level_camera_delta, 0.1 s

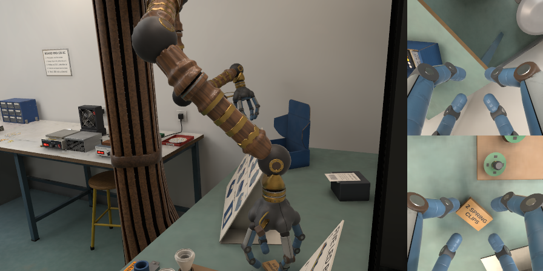R 158 588 828, 0 100 0, -29 -1 96, 75, tips 0 -47 179, 47 0 179, 0 48 179, -47 0 179. L 234 461 1965, 20 93 -30, -84 32 44, 49, tips 0 35 179, 34 0 179, 0 -34 179, -35 0 179. Base. Camera 629, -1 27 96, 100 5 0

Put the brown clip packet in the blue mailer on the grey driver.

R500519500500500500491t500503500i496500499m500496499r505500499 L500500500500500500501t500500500i500500500m500500500r500500500 B500500500
